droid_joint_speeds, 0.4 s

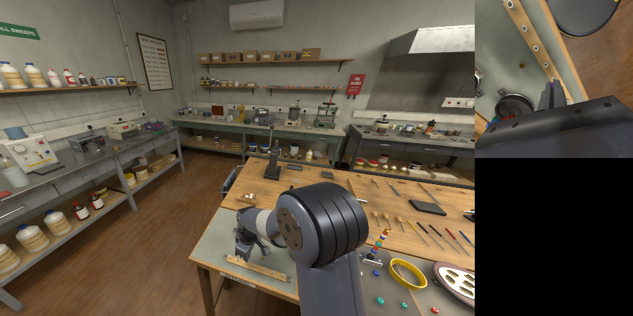R joints -32 35 96 0 49 -41, 418 225 57, 1 0 -100, -96 29 -1, 5. Torso joints 514. Base. Camera 30 175 709, 87 20 -46, 23 -97 0

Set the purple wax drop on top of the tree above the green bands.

[0.08, -0.04, -0.38, 0.00, 0.42, -0.20, 1.00, 0.000, 0.000, 0.000, 0.000]
